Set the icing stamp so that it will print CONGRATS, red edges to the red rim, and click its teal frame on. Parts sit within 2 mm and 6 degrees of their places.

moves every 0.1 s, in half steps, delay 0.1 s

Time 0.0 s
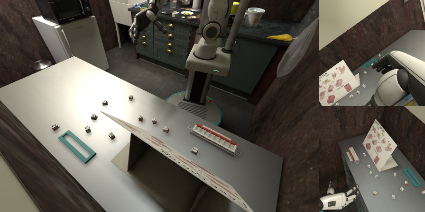C546 R488576452535540415406507465137t521485675i530648677m506649678r482650673l460647646e582498507

hold
Ri499500500m500497500
Ri497500500m500473498r500485502l500497502
Ri494500500m501438479r501441491l502469509
Ri493500499m502424446r502417458l509424494
Rm503446439r503431425l510414454
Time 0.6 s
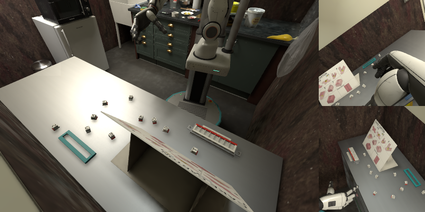C546 R488576452535540415406507465118t521485675i525648677m506600666r483607670l462626654e582498507

Rm502478458r502469435l506446436
Rl501487452
Rm500498491r501500492l499502479
Ri500501500m500500493r501500497l501502491
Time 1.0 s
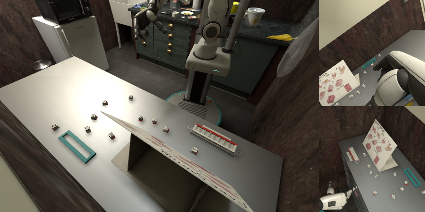C546 R488576452534540415406507465097t521484675i522643678m509562612r485557596l469555591e582498507

R493500491502498501500t500506501i500496500m500500495
R485500479505494503500t500511501i500490500
R470502461513490505500t500513501i500488500
R457508444520484510500t500513500i500489499
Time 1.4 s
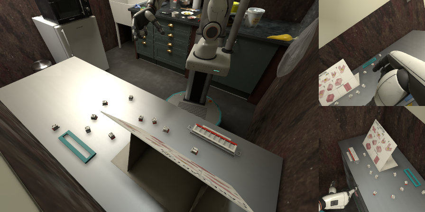C546 R486576449537543417408507463084t522493676i522635678m509562605r486557594l470556585e580498507

R442516426527478516500t500512500i500488500
R431526412533474520500t499512500i499488500
R429532404534472525500t500513500i500487500
R431538405534472529500t500512500i500488500
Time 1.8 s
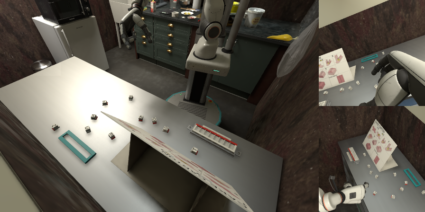C546 R473582433545564437416507447061t521509677i521620678m509562605r486557594l470556584e566500505

R433540406533472531500t500511500i500488500
R436542408530472532500t500510500i500488500
R438544409526472534500t500510500i500489500
R439548407524472538500t500510500i500495500
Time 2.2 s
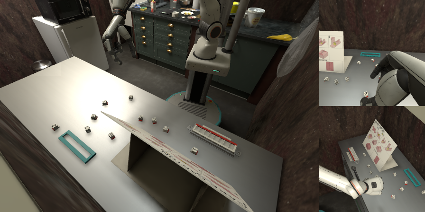C546 R458592414540585466430505429039t521523677i522604678m509562605r486557594l470556584e547507495

R441550408523472539500t500510500i499496500
R441550411520472540500t500504499i500493499m500500499r500500499
R441552411518472541500t502519496i503476495m500500496r500501496l500500497
R444554415515472541500t500502500i499500500m500500501r499500500l500499500
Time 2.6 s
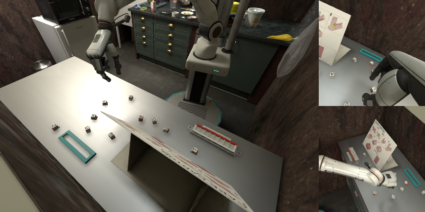C546 R443604396521597490447502415025t521533676i522596678m509562604r486557593l470556584e533519481

R445556416514470543500t501511498i501493498m500500499r500500499l500500499
R446558419511470544500t499492502i498513502m500500503r500500502l500500502
R447562421507468546500
R449568423506468548500r500500502
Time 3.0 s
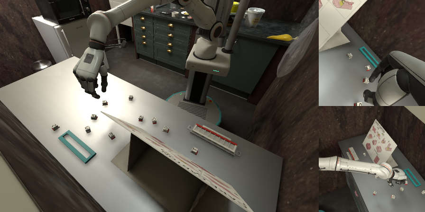C546 R429617378492600502468499405017t522539676i522593677m509562605r486557593l469556584e525533468

R459566436504470544500
R471556455501474538500
R482540475497482528500
R493528491496488519500
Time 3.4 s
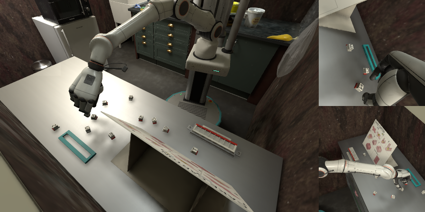C546 R419631365463593501489497401025t521534676i522599678m509562606r486557594l469556585e521546459

R498514499498494511500
R500504500
R503500499499498502500
hold
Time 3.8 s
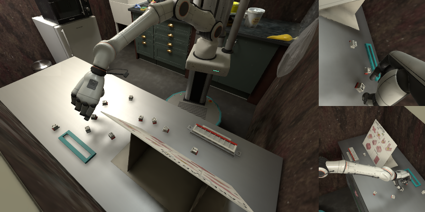C546 R418634364458591499493496400025t521534676i522599678m509562606r486557594l469556585e521546459

hold
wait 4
R503494502
R505494503
hold
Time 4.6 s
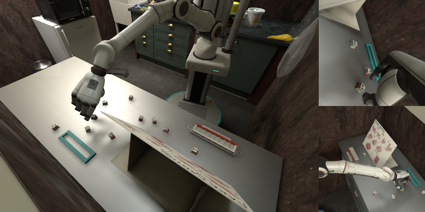C546 R418634365457590498494495400025t521534676i522599678m509562606r486557594l469556585e521546459

hold
R502500501t500501500i500501500
R504508505498502499500t500506500i500497500
R505518510t500505500
